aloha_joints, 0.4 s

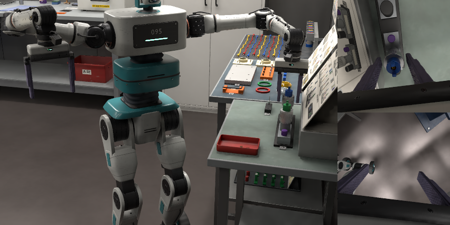R joints 11 105 5 103 108 -102 14, 342 -487 246, 0 0 -100, 0 -100 0, 128. L joints 103 66 -105 86 95 -87 -22, 481 436 107, 0 0 -100, -66 -75 0, 64. Torso joints 387. Base. Camera 1883 -815 771, -83 42 -37, 45 89 -1
[1.791, 1.149, -1.828, 1.500, 1.665, -1.524, -0.389, 0.50, 0.192, 1.826, 0.092, 1.799, 1.888, -1.787, 0.250, 1.00, 0.387, 0.000, 0.000, 0.000]

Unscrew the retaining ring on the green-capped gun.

[1.883, 1.110, -1.751, 1.450, 1.696, -1.685, -0.415, 0.50, 0.189, 1.828, 0.094, 1.797, 1.889, -1.785, 0.249, 1.00, 0.387, 0.000, 0.000, 0.000]
